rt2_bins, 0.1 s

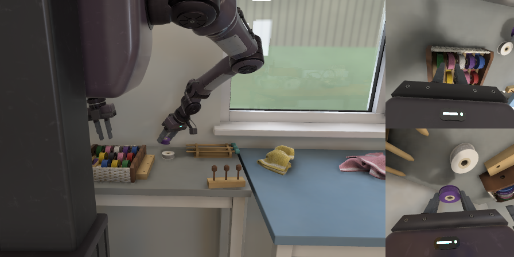R 630 -111 59, 31 53 -79, -79 61 10, 50. L 529 109 99, 0 -17 -99, -2 -99 17, 24. Camera -468 -228 411, 96 0 -27, 0 -100 1

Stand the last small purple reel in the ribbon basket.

0 123 137 133 142 127 131 161 131 121 132 113 128 128 198
